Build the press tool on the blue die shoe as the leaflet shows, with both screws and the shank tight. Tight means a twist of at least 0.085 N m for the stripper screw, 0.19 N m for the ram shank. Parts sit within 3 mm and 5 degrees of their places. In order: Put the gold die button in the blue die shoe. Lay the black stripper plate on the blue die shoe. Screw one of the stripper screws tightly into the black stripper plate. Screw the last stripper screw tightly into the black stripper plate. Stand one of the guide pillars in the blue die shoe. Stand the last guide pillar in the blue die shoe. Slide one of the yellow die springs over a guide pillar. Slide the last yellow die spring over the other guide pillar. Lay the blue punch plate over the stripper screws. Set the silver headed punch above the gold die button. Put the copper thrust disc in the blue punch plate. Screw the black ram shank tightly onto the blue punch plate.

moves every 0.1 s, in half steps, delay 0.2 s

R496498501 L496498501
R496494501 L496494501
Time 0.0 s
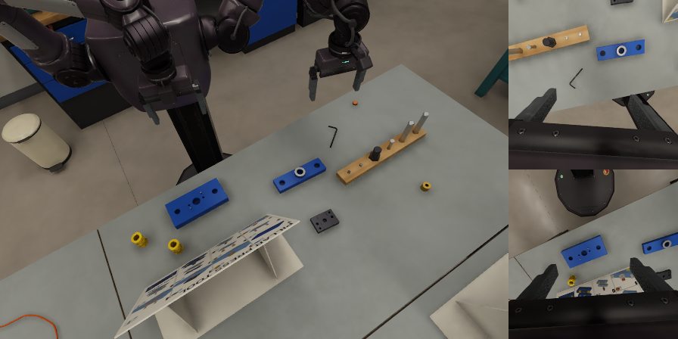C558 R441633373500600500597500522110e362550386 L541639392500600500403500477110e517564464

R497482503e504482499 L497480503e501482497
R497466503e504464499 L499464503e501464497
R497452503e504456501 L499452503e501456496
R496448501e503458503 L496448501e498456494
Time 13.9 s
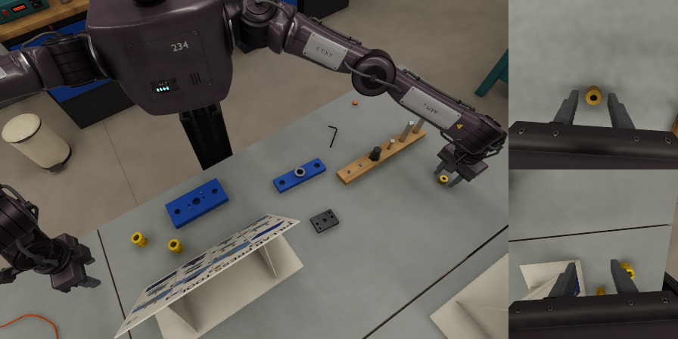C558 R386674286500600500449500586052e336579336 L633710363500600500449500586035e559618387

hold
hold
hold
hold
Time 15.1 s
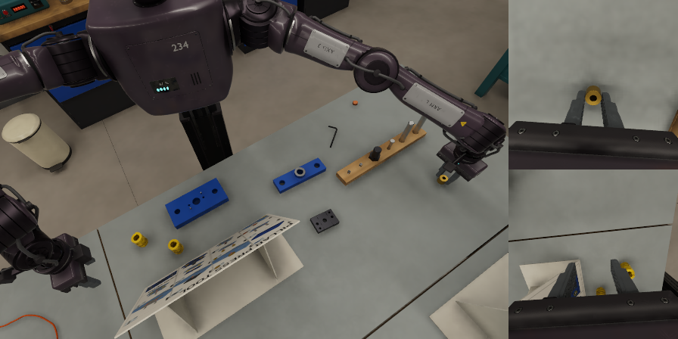C558 R386674286500600500449500586052e336579336 L631707363500600500448500585024e561613390

L429464498500502500500
L418470496
L404474492
L395478491
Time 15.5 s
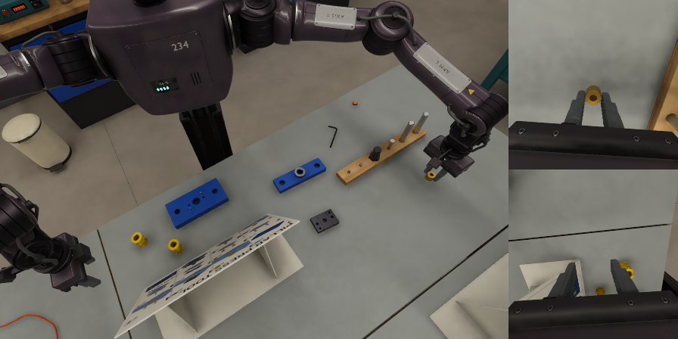C558 R386674287500600500449500586052e336579336 L616700362501600500449500586024e568603412

L393480492
L394482494
L394486496
L392488496
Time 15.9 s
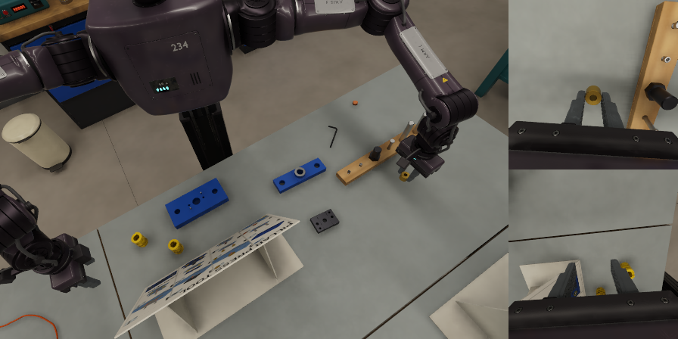C558 R386674286500600500449500586052e336579336 L593696360501600500449500586024e567601424

L392488494
L394490494
L393490492
L393490492
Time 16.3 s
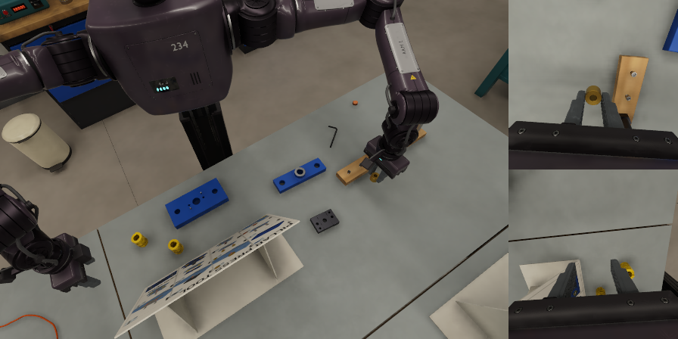C558 R386674286500600500449500586052e336579335 L570694359501600500449500586024e567600428

L394492494
L394494496e505502462
L394494494e504500452
Re501508497 L394494494e501500442
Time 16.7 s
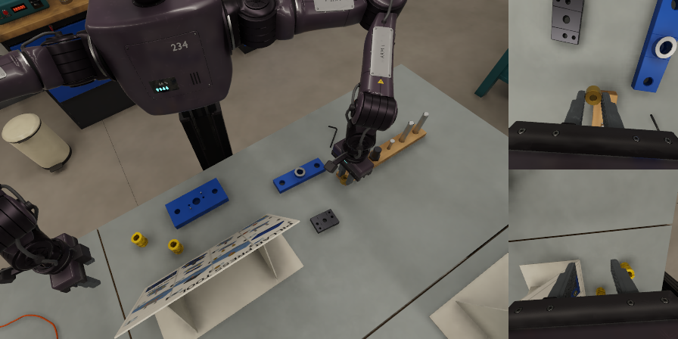C558 R386674286500600500449500586052e336579335 L546692357501600500449500586024e568601423

L394496496
L396494495
L392496494
L392498494e482494398
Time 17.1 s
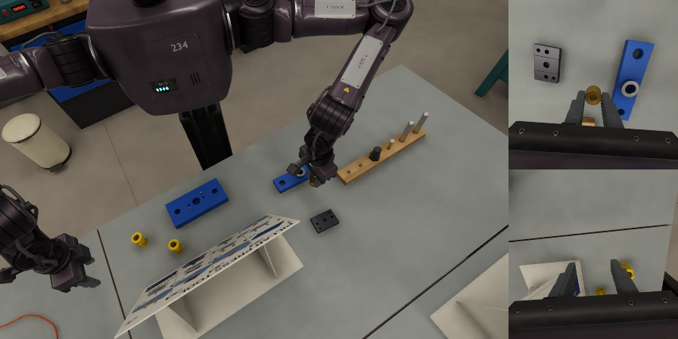C558 R386674286500600500449500586052e336580336 L523692355501600500449500586024e567601409

L394498494e469476386
Re505496496 L395498493e456472384
Re505502496 L394500496e441474383
L394500496e430486389
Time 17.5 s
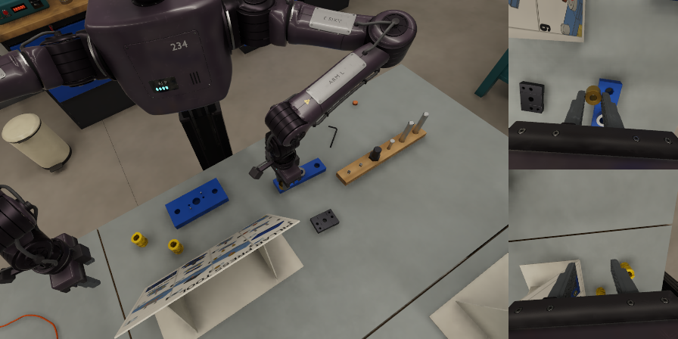C558 R386674286500600500449500586052e336579335 L500691353501600501449500586024e560598384

L394500494e420484395
L396502495e410484405
L396504495e409498418
L397508497e403514431
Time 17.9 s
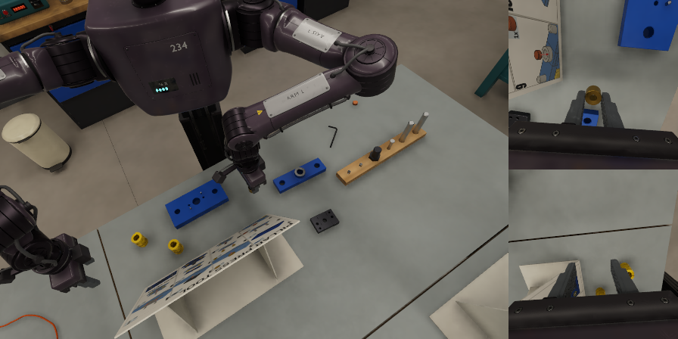C558 R386674286500600500449500586052e336579335 L476692352501600501449500586024e542594360

L396506495e400512440
L396508495e397498450
L396512495e394496460
L408518497498500501500e407510472
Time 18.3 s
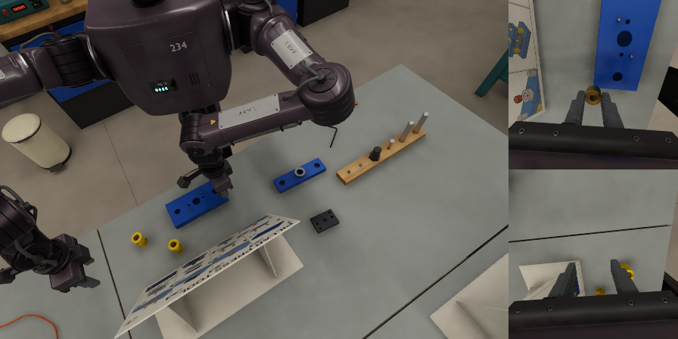C558 R385674286500600500449500586052e336579336 L453694350501600501449500586024e519596347

L418520496
L444526499
L470528500
L490516502
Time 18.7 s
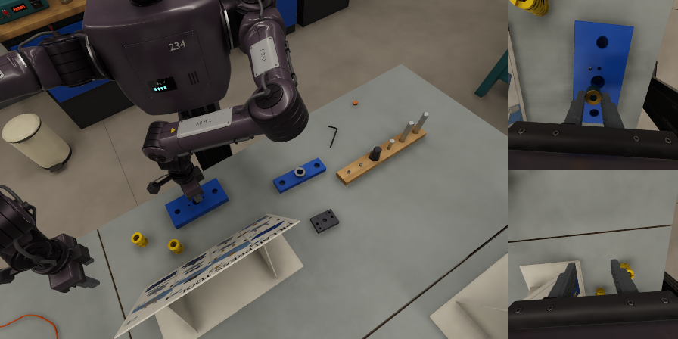C558 R385674286500600500449500586052e336579335 L435699349501600500448500586024e501599342

hold
hold
hold
hold
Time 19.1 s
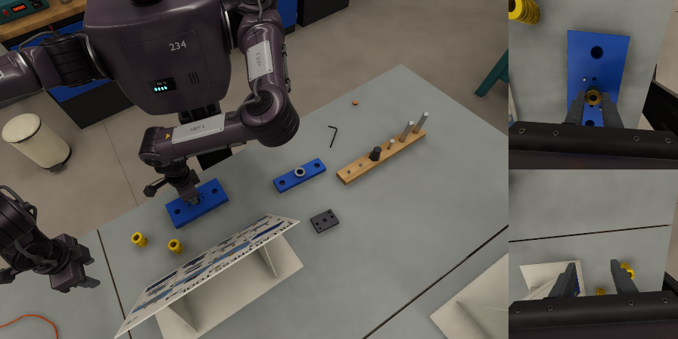C558 R385674286500600500449500586052e336579335 L434701349500600500449500586024e499601342

hold
L505500502
L507502502
L507502502
hold
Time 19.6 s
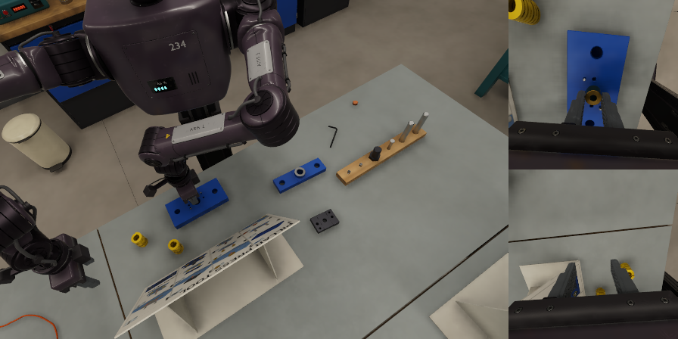C558 R385674286500600500449500586052e336579335 L434702349501600500449500586024e500601342

hold
hold
L502498506
L503500508498502501500
L504504505
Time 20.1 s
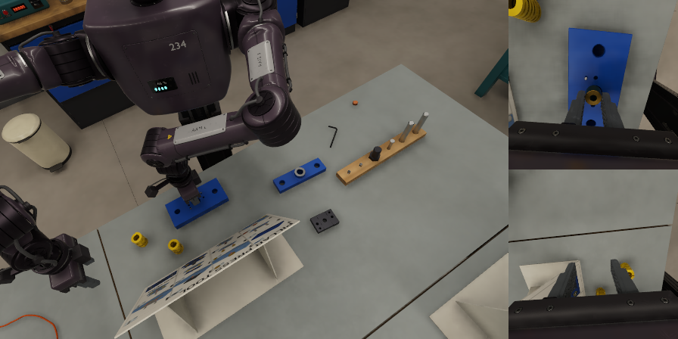C558 R385674286500600500449500586052e336579335 L434702349501600500449500586024e500601342

L503508503
L501510504
L501510504
L501508502
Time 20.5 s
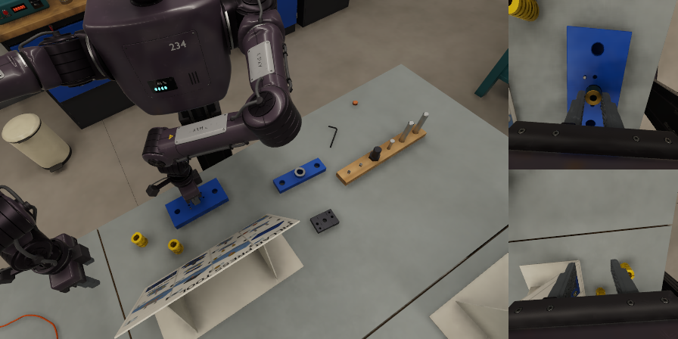C558 R385674286500600500449500586052e336579335 L435703349500600500449501586024e500602342

L501508502
L501508502501500502500
L501510502501500502510
L501506502500500500509
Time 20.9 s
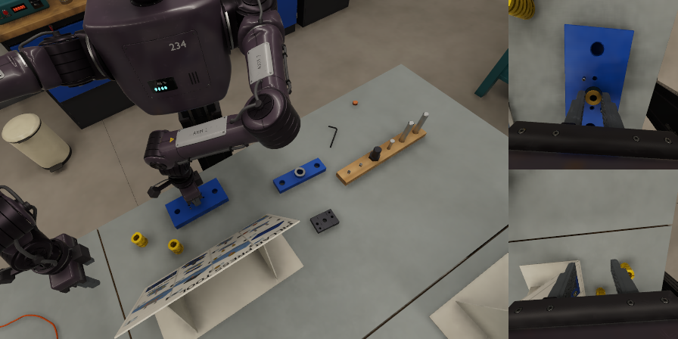C558 R385674286500600500449500586052e336579335 L435706349500600500449500586024e500604342

hold
hold
hold
hold
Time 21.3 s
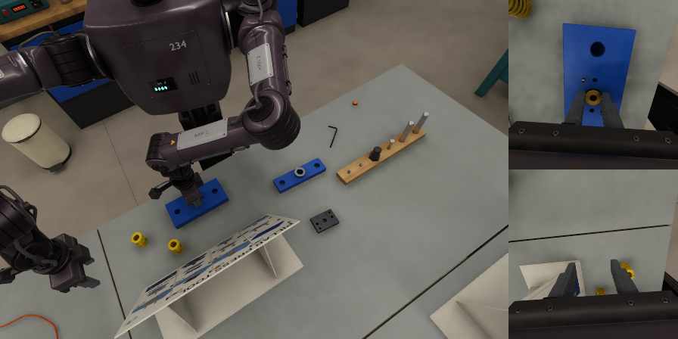C558 R385674286500600500449500586052e336579335 L435707349500600500449500586024e500604342

hold
hold
hold
hold
L503486503
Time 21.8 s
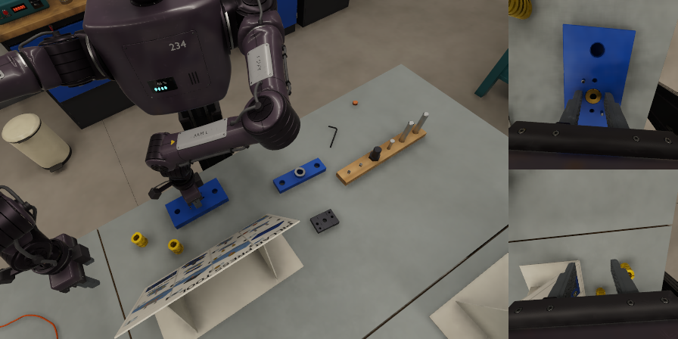C558 R385674286500600500449500586052e336579335 L435707349500600500449500586033e500604342

L503474503
L501472502
L501476502
hold
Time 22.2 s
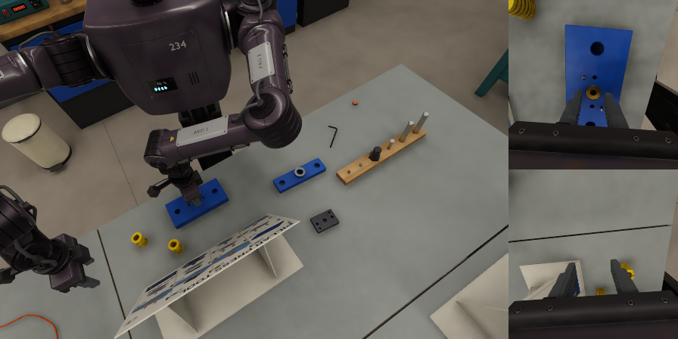C558 R385674286500600500449500586052e336579335 L435703349500600500449500586033e501602342

hold
L501498502
hold
B500499501
B496493511
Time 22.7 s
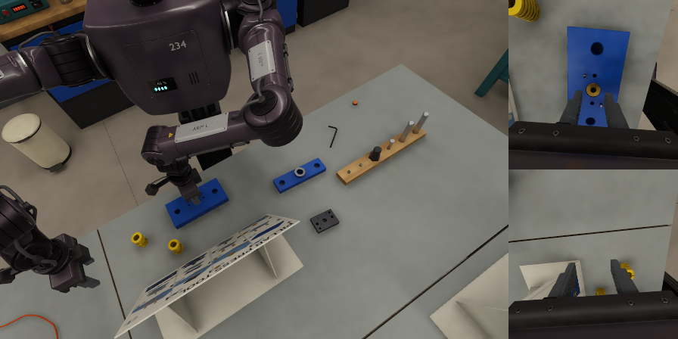C558 R385674286500600500449500586052e336579335 L435701349500600500449500586033e501601342

B490482528
B484470545
L496498506 B481463554
B480463554
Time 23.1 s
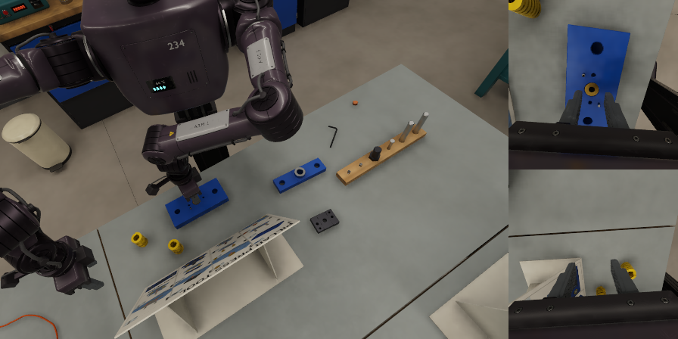C558 R389674285500600500442500582052e335579330 L433701351500600500443500582033e499601350

B483469545
B490481529
hold
hold
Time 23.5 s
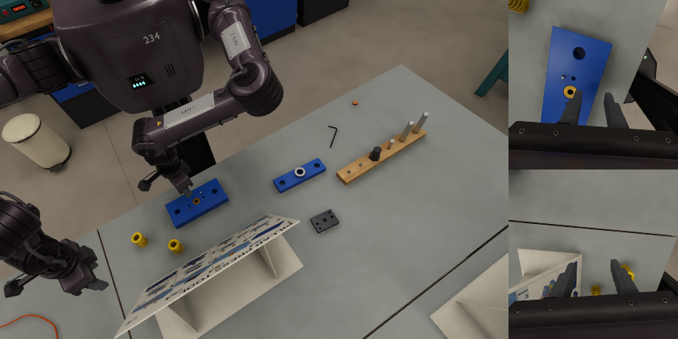C558 R390674284501600500432501573052e334579321 L426701356501600500432500574033e493601363

hold
L498498505
hold
hold
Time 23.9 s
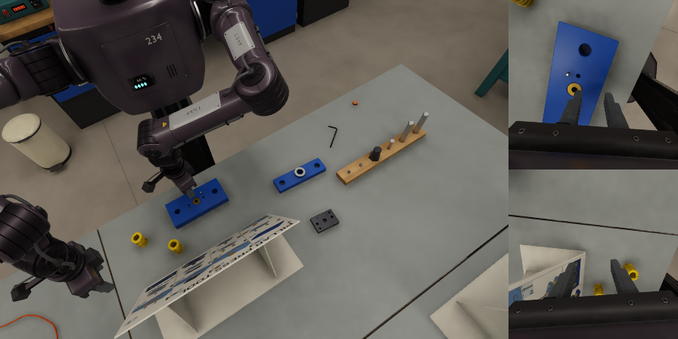C558 R394674283500600500432500573052e334579321 L429701355500600500432500573033e494601363

hold
hold
hold
hold
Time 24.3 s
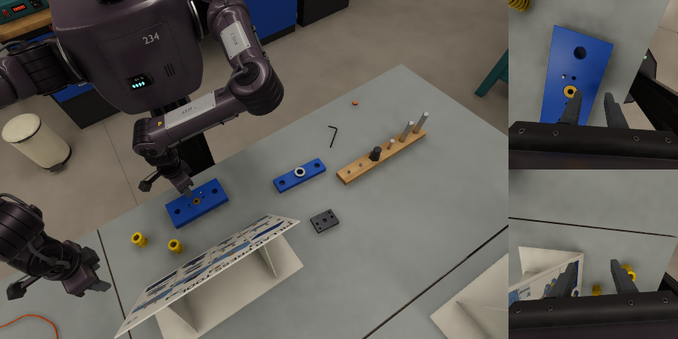C558 R392674283500600500432500573052e334579321 L427701355500600500432500574033e493601362

L510482505500502500537
L525468506500504500500
L554466508500506500500
L578472510500508500500
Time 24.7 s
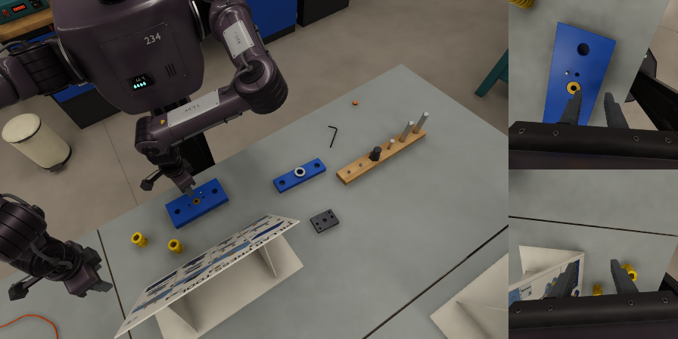C558 R392674283500600500432500573052e334579321 L430698356500600500433500575033e497599364

L594478507500508500500
L601484504500508500500e578470553
L602490499500508500500
L599494498500508500500
